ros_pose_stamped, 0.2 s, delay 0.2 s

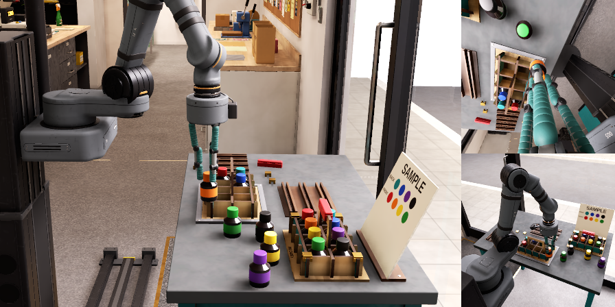R 428 -143 128, 2 0 -100, -50 -86 -1, 26. Base. Camera 442 -1533 620, 3 95 -30, 100 -2 2
pose: {position: {x: 0.4278, y: -0.1435, z: 0.1284}, orientation: {x: -0.965, y: 0.261, z: -0.011, w: 0.001}}
gripper: {position: 0.0256}
base: {forward: 0.0000, left: 0.0000, turn_left: 0.000}

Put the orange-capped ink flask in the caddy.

pose: {position: {x: 0.4448, y: -0.0344, z: 0.1297}, orientation: {x: -0.966, y: 0.260, z: -0.019, w: 0.007}}
gripper: {position: 0.0210}
